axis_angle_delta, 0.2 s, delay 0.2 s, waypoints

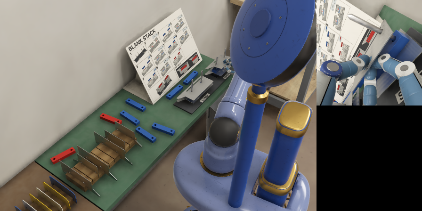R 260 -565 76, 98 -14 -14, -13 5 -99, 0, tips 0 -7 146, 5 4 146, -4 4 146. Base. Camera -227 1026 1379, 34 -63 -70, -88 -47 -1

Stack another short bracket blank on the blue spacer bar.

position: 0.0 0.0 -1.8; rotation: -0.04 0.42 -0.91 0.2; gripper: 3.9; thumb: 0.0 2.8 -2.0; index: -3.1 -1.9 -3.1; middle: 3.2 -2.0 -3.2
base: 0.0 0.0 0.0
